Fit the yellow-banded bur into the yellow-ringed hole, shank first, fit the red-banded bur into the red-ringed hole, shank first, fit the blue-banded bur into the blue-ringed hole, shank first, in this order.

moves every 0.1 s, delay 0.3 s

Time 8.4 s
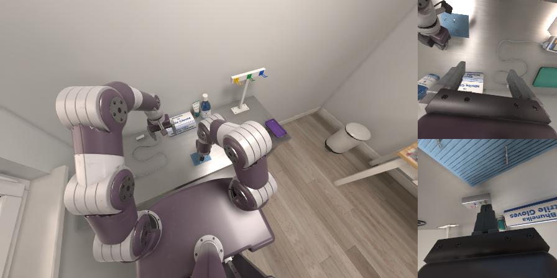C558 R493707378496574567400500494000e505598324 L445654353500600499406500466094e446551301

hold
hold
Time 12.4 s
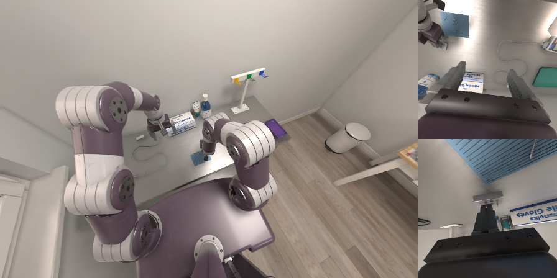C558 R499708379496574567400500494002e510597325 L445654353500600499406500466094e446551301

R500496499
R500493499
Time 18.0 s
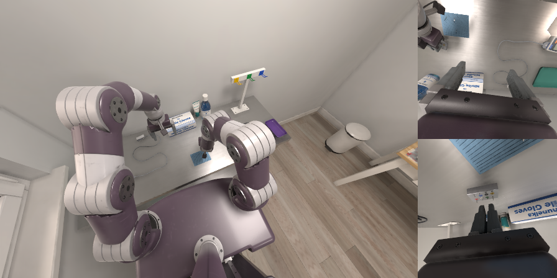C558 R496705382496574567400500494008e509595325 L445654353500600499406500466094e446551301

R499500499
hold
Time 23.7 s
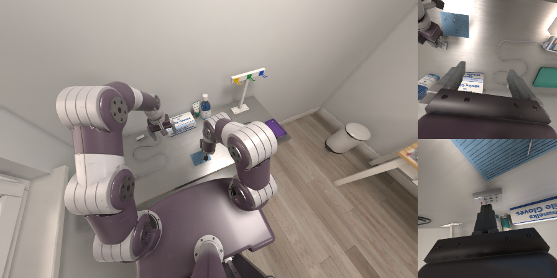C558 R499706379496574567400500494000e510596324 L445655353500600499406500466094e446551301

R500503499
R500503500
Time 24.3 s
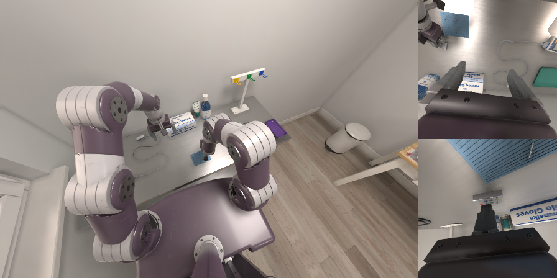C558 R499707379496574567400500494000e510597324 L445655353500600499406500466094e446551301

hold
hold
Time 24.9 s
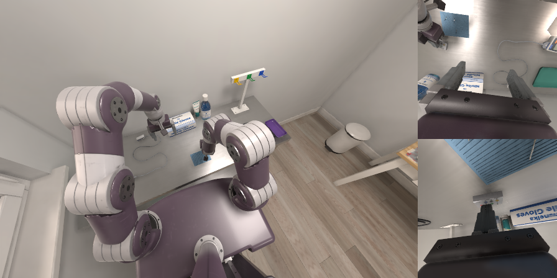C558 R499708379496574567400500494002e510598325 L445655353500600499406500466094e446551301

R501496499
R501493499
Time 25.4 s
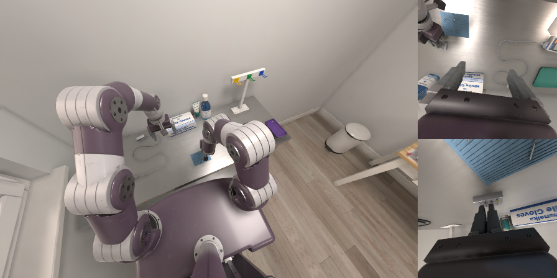C558 R499708379496574567400500494008e510598324 L445655353500600499406500466094e446551301

R501465489
R501461484500500500540
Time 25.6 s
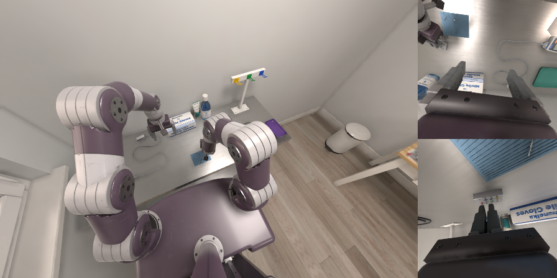C558 R499705379496574567400500494008e510596324 L445655353500600499406500466094e446551301

R502463479500500500540
R501469480500500500540
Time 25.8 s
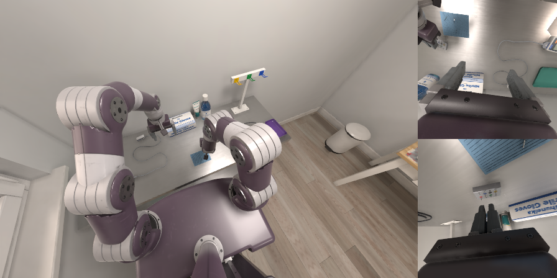C558 R499701378496574567400500494013e510591323 L445655353500600499406500466094e446551301

R501481486500500499529
R501490493
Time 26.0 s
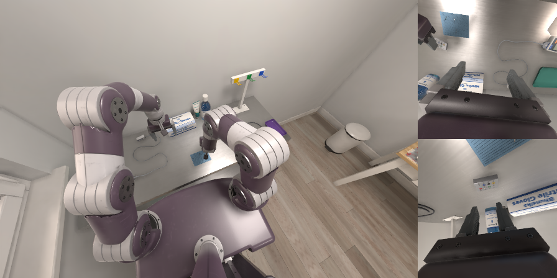C558 R499693375496574567400500494053e511583320 L445655353500600499406500466094e446551301

hold
hold
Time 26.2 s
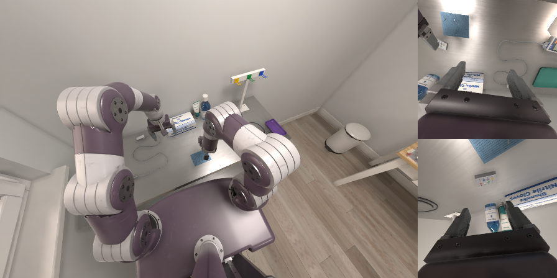C558 R499686371495574567400500493093e512576316 L445655353500600499406500466094e446551302

R500499499
hold
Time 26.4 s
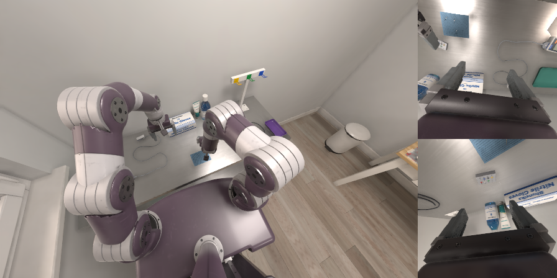C558 R499684369496574567400501493094e512574315 L445655354500600499406500466094e446551302

hold
hold
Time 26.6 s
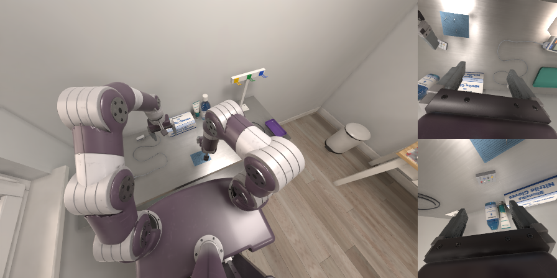C558 R500684369496574567400501493094e512574314 L445655353500600499406500466094e446551301

hold
hold
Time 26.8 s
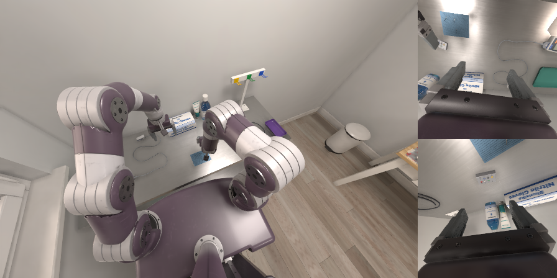C558 R499683369496574567400501493094e512574314 L445655353500600499406500466094e446551301

hold
hold
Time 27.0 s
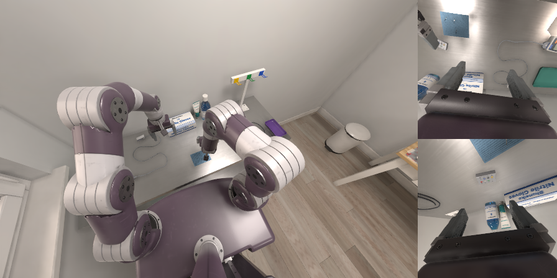C558 R499683369496574567400501493094e512574314 L445655353500600499406500466094e446551301

hold
hold
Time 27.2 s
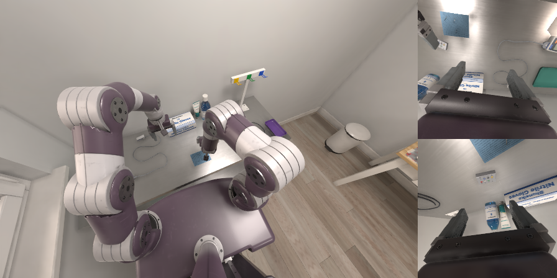C558 R499684369496574567400501493094e512574314 L445655353500600499406500466094e446551301

hold
hold
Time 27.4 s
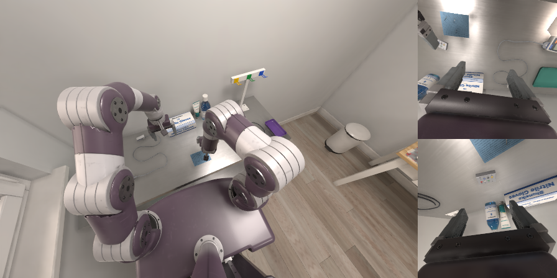C558 R499683369496574567400501493094e512574314 L445655353500600499406500466094e446551301

hold
hold
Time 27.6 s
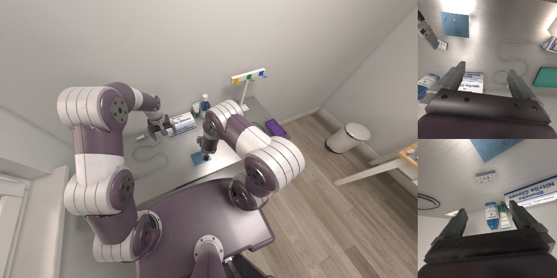C558 R499683369496574567400501493094e512574314 L445655353500600499406500466094e446551301

done
